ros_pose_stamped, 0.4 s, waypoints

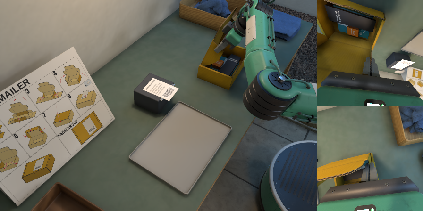R 667 -28 171, 41 1 -91, 0 -100 -2, 2. L 653 161 169, 50 6 -86, -14 99 -2, 2. Base. Camera 335 1044 838, 37 -56 -74, -82 -57 1
right_pose: {position: {x: 0.6667, y: -0.0276, z: 0.1706}, orientation: {x: -0.977, y: 0.004, z: -0.211, w: 0.007}}
right_gripper: {position: 0.0021}
left_pose: {position: {x: 0.6528, y: 0.1611, z: 0.1686}, orientation: {x: -0.071, y: 0.962, z: 0.010, w: 0.263}}
left_gripper: {position: 0.0020}
base: {forward: 0.0000, left: 0.0000, turn_left: 0.000}

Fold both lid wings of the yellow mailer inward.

right_pose: {position: {x: 0.6446, y: -0.0276, z: 0.1545}, orientation: {x: -0.949, y: 0.012, z: -0.314, w: 0.017}}
right_gripper: {position: 0.0030}
left_pose: {position: {x: 0.6312, y: 0.1585, z: 0.1531}, orientation: {x: -0.080, y: 0.926, z: 0.009, w: 0.368}}
left_gripper: {position: 0.0029}
base: {forward: 0.0000, left: 0.0001, turn_left: 0.000}
